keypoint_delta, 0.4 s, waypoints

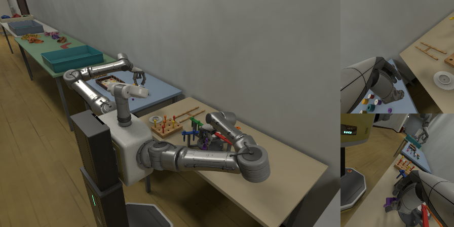R 188 812 1009, -1 100 -1, -61 0 79, 16, tips 16 34 135, 25 66 136, 6 66 136, -11 43 68. L -235 704 1580, 0 100 0, -79 0 -61, 28, tips 15 -28 134, 26 -73 136, 7 -73 135, -11 -43 71. Base. Camera 952, 0 52 85, 100 1 0

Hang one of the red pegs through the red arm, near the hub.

R480480540515500489485500511t499491499i500509500m500510500r500500503 L500500500496500498503500503t500500500i500500500m500501500r500500500 B500500499
